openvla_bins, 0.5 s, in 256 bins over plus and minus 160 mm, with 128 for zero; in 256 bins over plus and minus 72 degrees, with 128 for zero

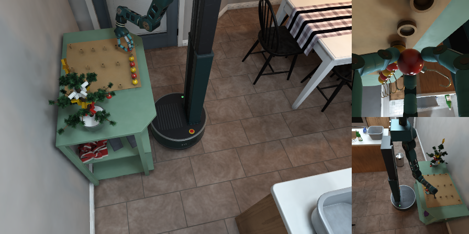R -331 -490 1661, 36 80 48, 93 -28 -23, 34, tips 0 -25 152, 22 13 152, -22 13 152. Base. Camera 2048, 2 -53 -85

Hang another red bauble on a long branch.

128 124 121 128 128 128 32 128 128 128 128 128 128 128 128 128 128 128 128
